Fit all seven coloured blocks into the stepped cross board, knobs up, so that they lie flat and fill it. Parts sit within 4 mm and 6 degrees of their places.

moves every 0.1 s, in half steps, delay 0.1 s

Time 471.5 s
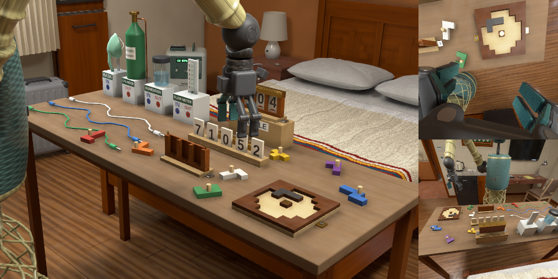C520 R518606553500600500536500407112e444468503

hold
B500500506
B500500520
R500500504 B500500538
B500500552
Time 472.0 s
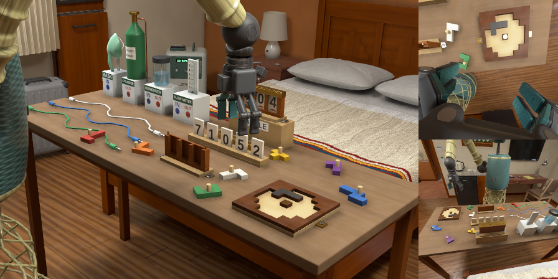C520 R519606563500600500541500409112e447468509

R500500506 B500500560
R498498504 B500500560
B500500553
B500500538
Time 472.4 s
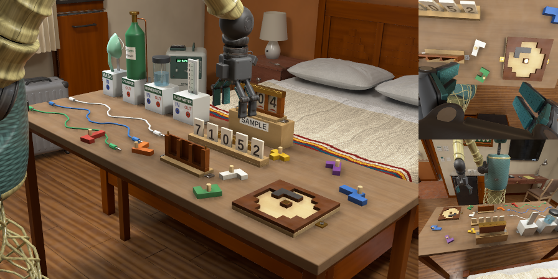C520 R516606595500600499556500417112e455468529

R500500496 B500500520
hold
R500498494
R500498498
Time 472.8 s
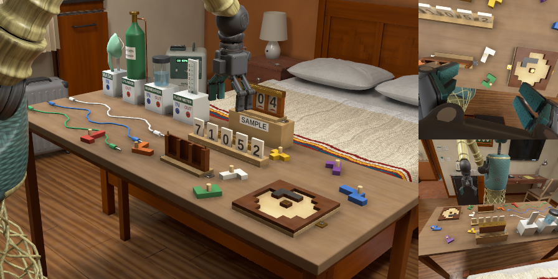C520 R515606601500600500559500419112e456468533

hold
hold
hold
R486504509500500500460
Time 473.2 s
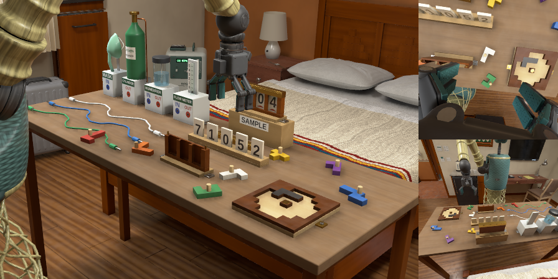C520 R515606601500600500559500419112e457468533

R469510521500498500460
R448516538500496500460
R430522551500492500460
R419526560500486500460
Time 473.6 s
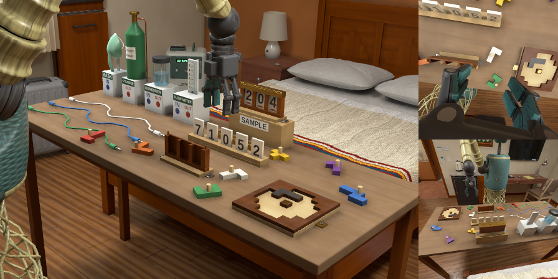C520 R505609608500600500562500421060e454466540

R413528562500482500474e484496555
R411528564500482500500e484500555
R411528564500482500500e485502557
R411530564502480500500e483502559
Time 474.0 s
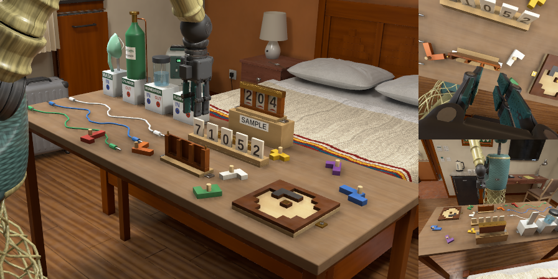C520 R486615622500600499571499430034e450466553

R411528564502480500500
R411528564500480502500
R413528564500480502500
R413530564502480502500
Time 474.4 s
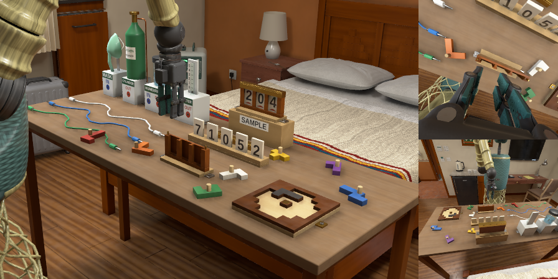C520 R465622637500600499582499443034e444467568

R413530562502482500500
R413536562502482500500
R417544560502482500500e481526573
R428554553500484502500e485534575
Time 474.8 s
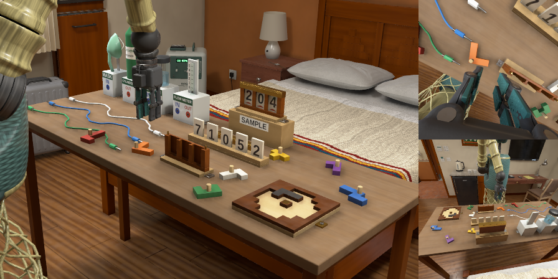C520 R449629649501600500588499453034e438470585

R444562543500488502500e485538577
R465556526e491532560
R485542513
R496522502
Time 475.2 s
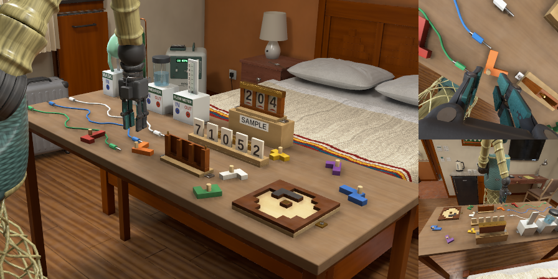C520 R441641655500600499591499458034e435477598

hold
R500500500
hold
R500500500
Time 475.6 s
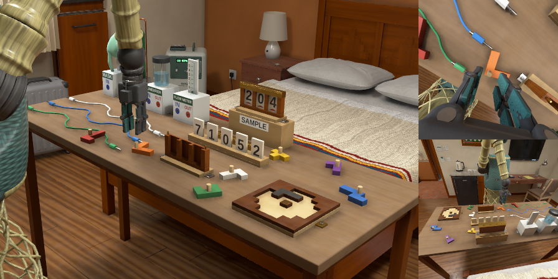C520 R441642655500600500591500458034e436478599

hold
R502508498
R502522498
R504538500
